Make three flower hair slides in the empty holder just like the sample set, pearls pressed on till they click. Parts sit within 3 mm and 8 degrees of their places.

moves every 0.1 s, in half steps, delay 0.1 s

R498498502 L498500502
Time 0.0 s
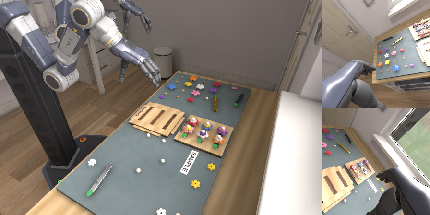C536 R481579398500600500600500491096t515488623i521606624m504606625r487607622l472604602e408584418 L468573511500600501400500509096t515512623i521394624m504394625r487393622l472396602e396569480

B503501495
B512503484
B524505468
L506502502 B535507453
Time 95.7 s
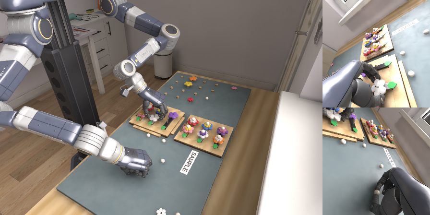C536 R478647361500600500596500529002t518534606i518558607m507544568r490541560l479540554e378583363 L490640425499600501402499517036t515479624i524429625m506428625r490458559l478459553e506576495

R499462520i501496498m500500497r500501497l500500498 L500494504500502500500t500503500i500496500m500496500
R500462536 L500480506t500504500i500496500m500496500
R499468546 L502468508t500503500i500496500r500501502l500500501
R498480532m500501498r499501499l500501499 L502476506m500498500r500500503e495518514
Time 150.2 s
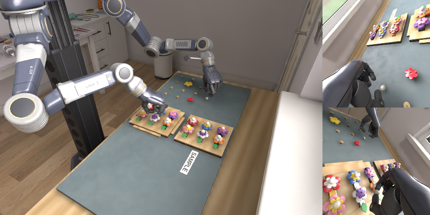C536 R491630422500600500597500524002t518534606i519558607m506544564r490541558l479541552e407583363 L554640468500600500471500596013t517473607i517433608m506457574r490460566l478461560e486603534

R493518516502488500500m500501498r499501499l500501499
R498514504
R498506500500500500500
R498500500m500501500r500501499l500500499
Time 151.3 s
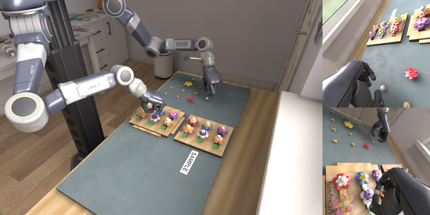C536 R490634424500600500596500529003t518534606i519558607m506545563r490543556l478542551e406584364 L554641468500600500471500596013t517473607i517433608m506457574r490460566l478461560e486603534

R496520508 L498530500
R498516504 L498534500t501496500i501504500
R498512500 L498528500t501495500i501505500
R498508500 L498518500i500505500
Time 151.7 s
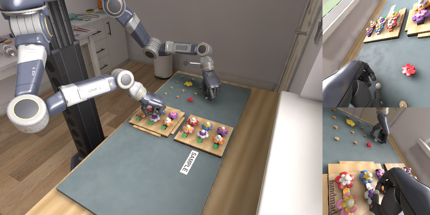C536 R490638425500600500596500529003t518534606i519558607m506545563r490543556l478542551e406586365 L554648468499600500471500596009t517470607i518436608m506457574r490460566l478461560e484604533

R498506500 L498508500i500505500
R498504500 Li500505500
R498502500 L498500502t500498500i501505500
Lt500497500
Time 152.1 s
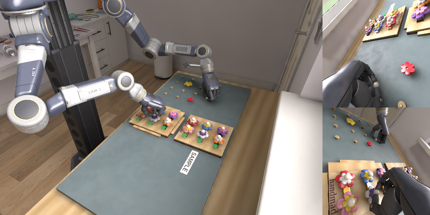C536 R490639425500600500596500529003t518534606i519558607m506545563r490543556l478542551e405586365 L554649468500600500471500596004t518468607i518441608m506457574r490460566l478461560e484605533

Lt500500499i500501499
Lt500499498i500503498m500500498r500500499l501500499
Rt500503499i500497498 Lt500497497i500504497m500500497r500500497l501500497
R498500502t500501500i500499500 Li501504498m500500497
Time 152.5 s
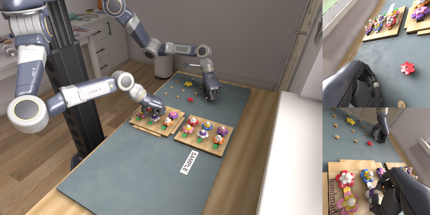C536 R490639425500600500596500529003t518534606i518558607m506545563r490543556l478542551e405586365 L554649468500600500471500596003t518467606i518442607m506457573r490460565l479461559e484605533

R498502502500498500500t500499500i500501500 L498498500t501496499i501504499m500500497r500500497l501500497
Rt500498500i500502500 L496484500m500500497r500500497l501499497
R498494500500502500500t500496501i500503499 L494466498t500497499i500505499m500500497
R498478500t500495501i500504500 L481452485t500496498m500500497r500500497l500500498
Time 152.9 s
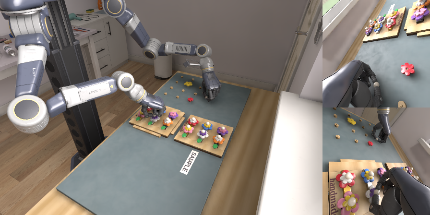C536 R490639425500600500596500529006t518532606i518561607m506545563r490543556l478542551e405586365 L554645467500600500471500596002t518467606i519442608m506457569r490460561l479460555e484604533

R496462498t500496500i500504500m500500501 L464448470i501505498m500500497r500499497l500500498
R483446483500502500500t499489499i499511500m500499505r500498503l500499501 L445454453
R468438466500506500500t498485505i497518505m500500506r500498506l501498505e468468474 L431462442m500500497r500499497l500499498
R451446445500508498500t497483509i497518509m500500506r500499505l500499504e438462470 L426468435e491508487
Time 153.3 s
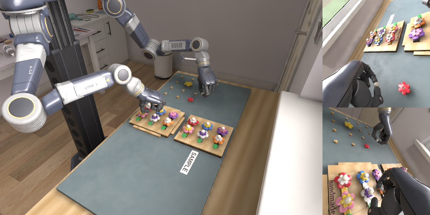C536 R487628421500600500596500527023t517521607i517572609m506545567r490541559l478540552e402582362 L543636458500600500471500596002t518466606i519442608m507456566r490459558l479460553e482606531

R436458430500510500500t498489508i498512508m500500506r500500503l501499506 L426472435e493506486
R429470422500512500500m500499505r500500502 L424478435m500499498r500499499l500499499e493508480
R431478422500514500500t500498501r500500502l501499504 L424482435e495508476
R436486430500512502500m500499502r500500502l500500502 L424488435e498506474
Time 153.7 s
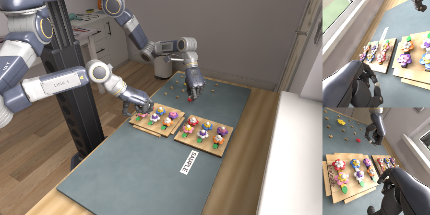C536 R472621404501600500598499518039t515510615i515584617m506544573r490541563l479539558e379574358 L527631443500600500471500596002t518466606i519443608m507456563r490458556l478459551e480608527

R445488441500510502500r500500502 L428490436m500499499r499499499
R461492456r500500502l500500501 L437496444
R474494472500504500500 L447504455
R487498487r500500502 L468514474
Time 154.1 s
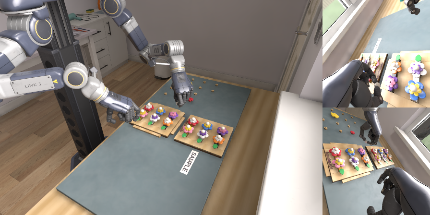C536 R463619394501600500599499512039t515509615i515584617m506543574r490541565l478539560e365569361 L513630430500600500471500596002t518466606i519443608m507455562r490458556l478459551e480609521

L487520491
L498516500
hold
R500498502 L500500504
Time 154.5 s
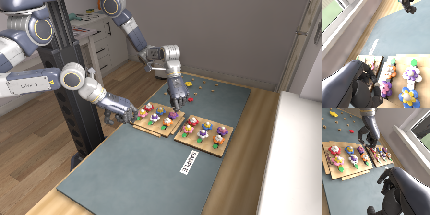C536 R463619393500600500599500512039t515509615i515584617m506543574r490541566l478539560e364568361 L511633429500600500471500596002t518466606i519443608m507455562r490458556l478459551e478610521

hold
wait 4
R500498504 L500498504
L502500504
Lt501497499i501506496r500499500
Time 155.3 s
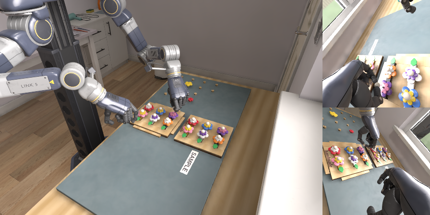C536 R463619393500600500599500512039t515509615i515584617m506543574r490541566l478539560e364568361 L511633429500600500471500596002t518466606i519443608m507455562r490458556l478459551e478610521

hold
L498498502
hold
hold
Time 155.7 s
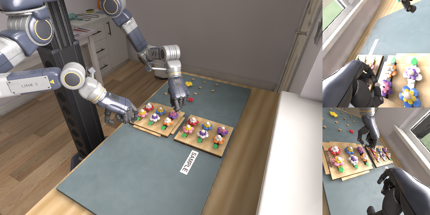C536 R463619393500600500599500512039t515509615i515584617m506543574r490541566l478539560e364568361 L511633429500600500471500596003t519466606i519443607m507455562r490457556l478459551e478610521

hold
hold
L498508500
L496516500
L496518500
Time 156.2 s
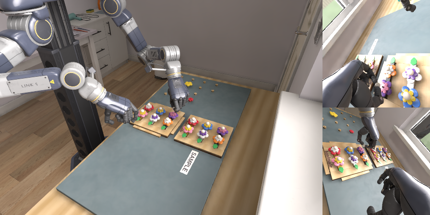C536 R463619393500600500599500512039t515509615i515584617m506543574r490541566l478539560e364568361 L511635429499600500471500596003t519466606i519443607m507455562r490457556l478459551e477610521

L498514502
L498510502
L500508502
L500506502
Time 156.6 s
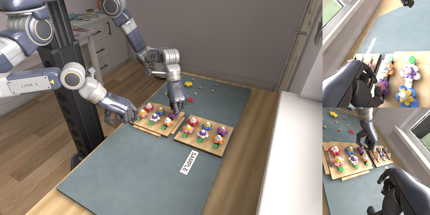C536 R463619393500600500599500512039t515509615i515584617m506543574r490541566l478539560e364568361 L511638429500600500471500596002t519466606i519443607m507455562r490457556l478459551e476611521

L500506502t499496499i500505498
R500500502
hold
hold
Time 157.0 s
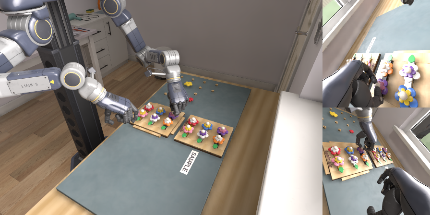C536 R463619393500600500599500512039t515509615i515584617m506543574r490541566l478539560e364568361 L511639429500600500471500596002t518467607i518443608m507455562r490457556l478459551e475611521

hold
L500500504t500498499i500502499
L500502504500498500500t500500499i500501500
Lt500502500i500498500
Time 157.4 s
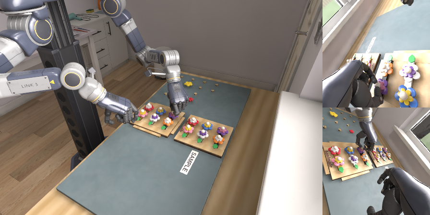C536 R463619393500600500599500512039t515509615i515584617m506543574r490541566l478539560e364569361 L511639429500600500471500596003t518466606i518443608m507455562r490457556l478459551e475611522

L500496502500500500500t500504501i500497500
L498484502500502500500t500505501i500496500
L498470502498502500500t500505500i499493500m500501503r500501502l500501501
L498462504490498499500t499501500m500501506r500500504l501503503
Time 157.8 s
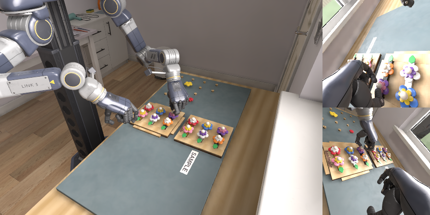C536 R463619393500600500599500512039t515509615i515584617m506543574r490541566l478539560e364569361 L511636429500600500471500596010t518472607i518439608m507455563r490457556l478459551e476611521

L498464506482494499500m500500507r500501505l501502505
L495472510476492499500m500500506r500501503l500501503
L495480510472492498500t500500499m500500505r500503504l500500502
L497484510474492496500m500501504r500502503l500500502
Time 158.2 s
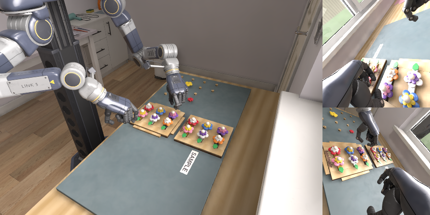C536 R463619394500600500599500512039t515509615i515584617m506543574r490541566l478539560e364568361 L510629430501599483466516593011t517471607i517435608m507456571r490459561l478461555e467614524

L500488508478492497500m500501503r500502503
L498492506484494499500r500500502l501500502
L498492504490496499500r500500502l501500502
hold
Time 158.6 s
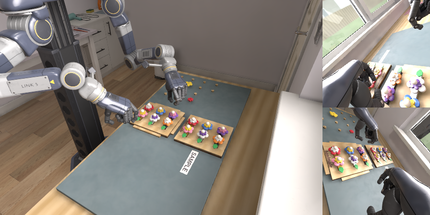C536 R463619393500600500599500512039t515509615i515584617m506543574r490541566l478539560e364568361 L510627430504596471462528588011t518471606i517435608m507457574r490460565l479461558e457617525

L498498502498500500500
Ll500500501
hold
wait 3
L498500502
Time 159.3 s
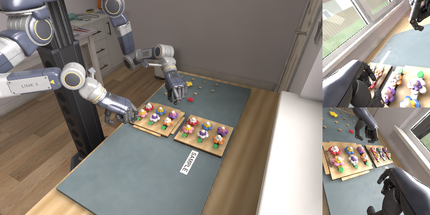C536 R463619393500600500599500512039t515509615i515584617m506543574r490541566l478539560e364569361 L510627430504595470462529588011t518471606i517435608m507457574r490460566l479461559e457617525

hold
L498500502
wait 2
Lt504498501i500497502m500500502
Lt525486503i499483509m499498518r500501504l500500501
Lt542468496i500449506m497472545r498491534l500500514
Lt543452482i503436494m497420544r494450554l492477541
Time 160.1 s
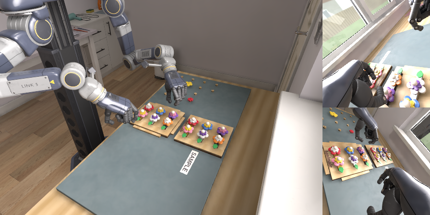C536 R463619393500600500599500512039t515509615i515584617m506543574r490541566l478539560e364569361 L510627430504595470462529588010t541460610i516415618m505454595r490462575l479462563e456617525

Lt523444470i507448485m499400515r492405534l482435537
Lt500453470i508474485m501417482r492404498l479423514
Li507490492r499441477l486441489
Lt493489491i503500501m500489490l496476487
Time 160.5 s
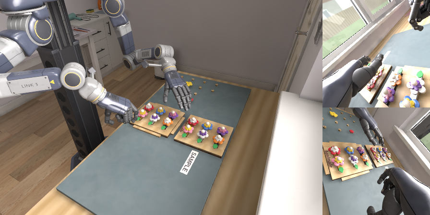C536 R463619393500600500599500512039t515509615i515584617m506543574r490541566l478539560e364568361 L510627430504595470462529588029t563401576i525362602m504350606r481361603l459388595e457617525

Lt496506505i495523517m499520514r502504503l500495496
Lt493521513i491554527m499569520r503549521l502516509
Lt482536513i492578520m501600489r506591502l511558509
Lt470544502i498569506m503582459r506590463l518575480
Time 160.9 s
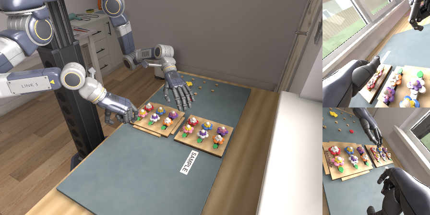C536 R463619393500600500599500512039t515509615i515584617m506543574r490541566l478539560e364569361 L510627430504595470462529588000t551417588i517410628m504416623r486407620l462404602e457617525

Lt471538493i500538498m502540456r504553451l515558463
Lt481523494i500510498r502515467l510522463
Lt490511497i500504499m500502493r501502490l504503484
Lt496502498i500503499m500501494r500500494l501501494
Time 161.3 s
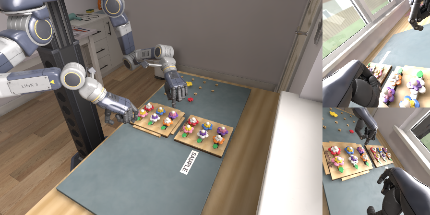C536 R463619393500600500599500512039t515509615i515584617m506543574r490541566l478539560e364568361 L510627430504595470462529588000t524453582i517447626m506456579r490460571l477461563e456617525

L500504502t497502499r500500495l500500496
L500512502i500502500r500499496
L498518502
L498520502
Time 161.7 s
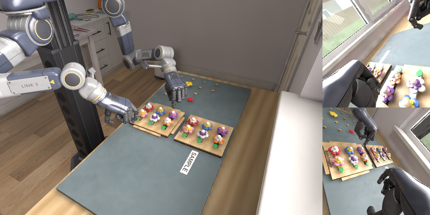C536 R463619393500600500599500512039t515509615i515584617m506543574r490541566l478539560e364569361 L510629430504595470462529588000t521455581i517452625m506457574r490460566l477461560e455617525

L500518502
L500514502
L500512502
L498516502
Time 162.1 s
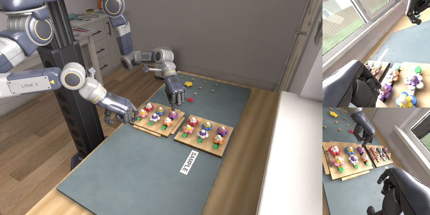C536 R463619393500600500599500512039t515509615i515584617m506543574r490541566l478539560e364568361 L510633430504595470462529588000t521456581i517453624m506457574r490459566l477461560e453618524

L498522502
L498530502
L498532502
Li500499500
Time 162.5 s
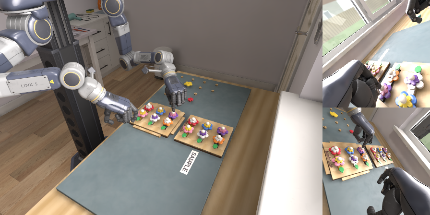C536 R463619394501600500599499512039t515509615i515584617m506543574r490541566l478539560e365568361 L510633430505595468462531587000t521456581i517452624m506457574r490459566l477461560e452618524

L496530502
Li500498501
Li500499501
L496524502
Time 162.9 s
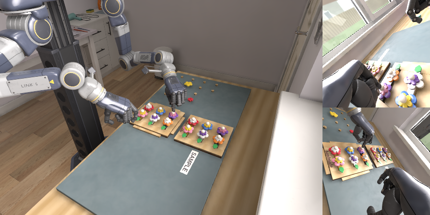C536 R463619394501600500599499512039t515509615i515584617m506543574r490541566l478539560e365569361 L510633430505595468462532587000t521456581i517452625m506457574r490459566l477461560e451618524

L496512500i500499500
L498502500
L498490500
L491482487i500501500e524494505
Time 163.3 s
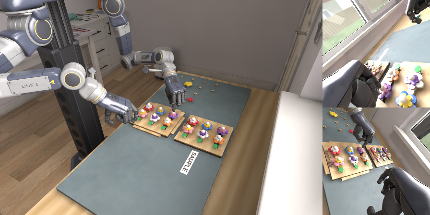C536 R463619393500600500599500512039t515509615i515584617m506543574r490541566l478539560e365569361 L510633430504595470462529588000t521455581i517452624m506457574r490459566l477461560e453618524

L478480467i500502500e534492502
L471486454i500502500
L469496450i500501500
L478504463
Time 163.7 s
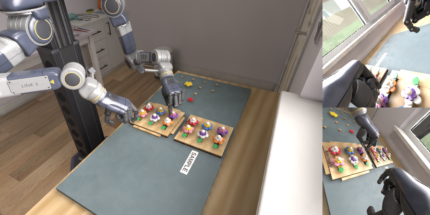C536 R463619393500600500599500512039t515509615i515584617m506543574r490541566l478539560e364568361 L505630421504595470462529588000t521455581i517453624m506457574r490459566l477461560e460616523

L489508485i500499500
L496510500
L500510504
L500512504i500501500
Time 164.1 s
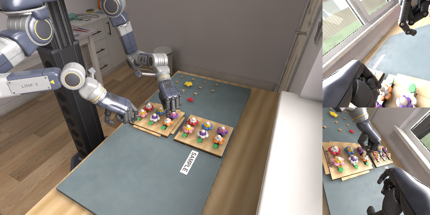C536 R463619393500600500599500512039t515509615i515584617m506543574r490541566l478539560e364568361 L504632419504595470462529588000t521455581i517452624m506457574r490459566l477461560e460616523

L500516502i500502500
L500522502i500501500
L500530502
L498532504i500499500
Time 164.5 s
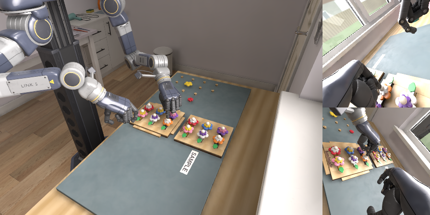C536 R463619394501600500599499512039t515509615i515584617m506543574r490541566l478539560e364568361 L504633418505595468462531587000t521455581i517453624m506457574r490459566l477461560e459617523

hold
hold
Li499498501
L496524502
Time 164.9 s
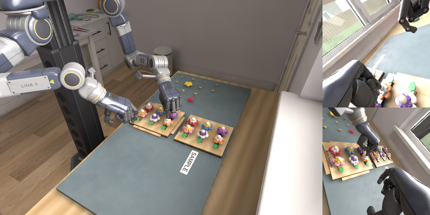C536 R463619394501600500599499512039t515509615i515584617m506543574r490541566l478539560e365569361 L504633419505595468462531587000t521456581i517454624m506457574r490459566l477461560e458617523

L496512502
L498502502
L498490502
L483484509i500498501
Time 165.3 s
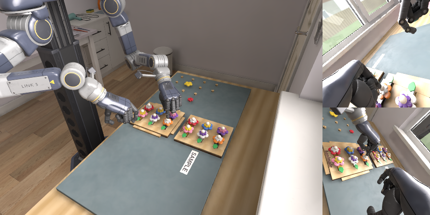C536 R463619393500600500599500512039t515509615i515584617m506543574r490541566l478539560e365569361 L504633419504595470462529588000t521456581i517452624m506457574r490459566l477461560e460617523

L457482523
L438486536i500499500
L436494536i500501500
L452504527
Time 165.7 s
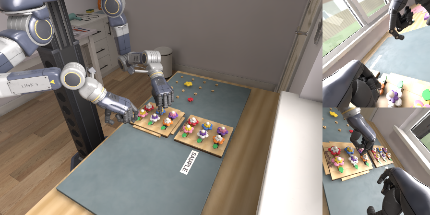C536 R463619394500600500599499512039t515509615i515584617m506543574r490541566l478539560e364568361 L492630424504595470462530588000t521455581i517451625m506457574r490459566l477461560e442619523

L479510515i500501500
L496512506
L502512502
L500512502
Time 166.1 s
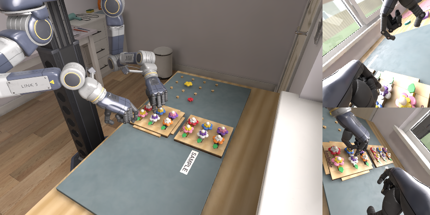C536 R463619393500600500599500512039t515509615i515584617m506543574r490541566l478539560e364568361 L490632426504595470462529588000t521455581i517452625m506457574r490459566l477461560e435618522

L498516502
L498522502
L498530502
L500532502
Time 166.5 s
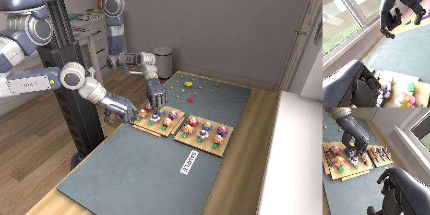C536 R463619394501600500599499512039t515509615i515584617m506543574r490541566l478539560e364568361 L490633426505595468462531587000t521455581i517452625m506457574r490459566l477461560e433618522

hold
L498532502
hold
hold
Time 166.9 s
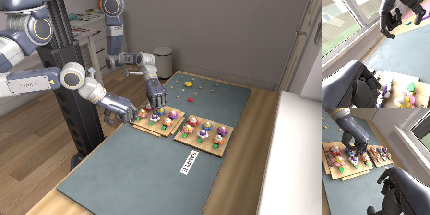C536 R463619394501600500599499512039t515509615i515584617m506543574r490541566l478539560e365569361 L490633426505594468462532587000t521455581i517452625m506457574r490459566l477461560e432618521

L500520502
L500508502
L500496500
L494488504
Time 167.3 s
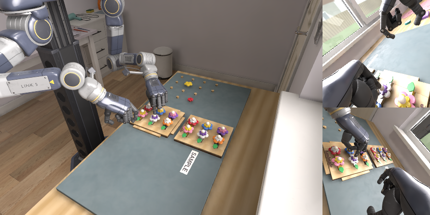C536 R463619393500600500599500512039t515509615i515584617m506543574r490541566l478539560e364569361 L490633426504595470462529588000t521455581i517452625m506457574r490459566l477461560e435618522

L469482518
L444482533e397480486
L436492536
L444502533
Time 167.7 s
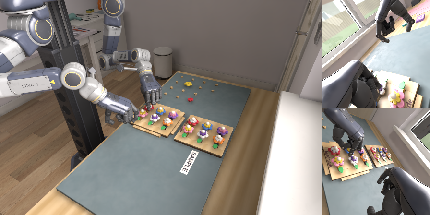C536 R463619394500600500599500512039t515509615i515584617m506543574r490541566l478539560e364568361 L480630431504595470462530588000t521455581i517452625m506457574r490459566l477461560e417614520

L469508520
L493510510
L502512504
L498512502
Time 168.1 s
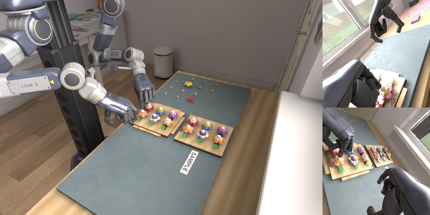C536 R463619393500600500599500512039t515509615i515584617m506543574r490541566l478539560e365568361 L476632434504595470462529588000t521455581i517452625m506457574r490459566l477461560e410611520

L498516502
L498520502
L498526502
L498534502
